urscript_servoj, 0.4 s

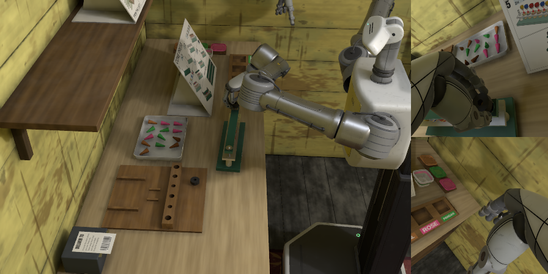R joints 72 134 -57 111 -93 86 -115, 347 -610 332, 0 0 -100, 42 -91 0, 104, tips 9 -10 133, 25 112 135, 7 113 135, -11 113 131. L joints 102 3 -84 94 70 -102 134, 527 -225 124, 0 0 -100, -91 -41 0, 27, tips 15 -28 135, 27 -72 136, 7 -72 136, -11 -43 71. Torso joints 640. Base. Camera 447 1370 1189, 10 -78 -61, -99 -12 0
servoj([1.2495, 2.3330, -0.9978, 1.9451, -1.6178, 1.5027, -2.0058]) # right
rq_move(0) # right
set_thumb([0.009, -0.010, 0.133]) # right
set_index([0.025, 0.112, 0.135]) # right
set_middle([0.007, 0.113, 0.135]) # right
set_ring([-0.011, 0.113, 0.131]) # right
servoj([1.7860, 0.0480, -1.4589, 1.6355, 1.2231, -1.7883, 2.3417]) # left
rq_move(188) # left
set_thumb([0.015, -0.028, 0.135]) # left
set_index([0.027, -0.072, 0.136]) # left
set_middle([0.007, -0.072, 0.136]) # left
set_ring([-0.011, -0.043, 0.071]) # left
set_torso([0.640])
set_base([0.000, 0.000, 0.0000])

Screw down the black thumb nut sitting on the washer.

servoj([1.2499, 2.3331, -0.9957, 1.9441, -1.6171, 1.5049, -2.0071]) # right
servoj([1.7636, 0.2533, -1.5388, 1.8690, 0.9887, -1.3479, 1.7984]) # left
rq_move(228) # left
set_thumb([0.016, -0.043, 0.131]) # left
set_index([0.025, -0.063, 0.134]) # left
set_middle([0.007, -0.064, 0.133]) # left
set_ring([-0.011, -0.043, 0.068]) # left
set_torso([0.639])
set_base([0.000, 0.000, 0.0002])
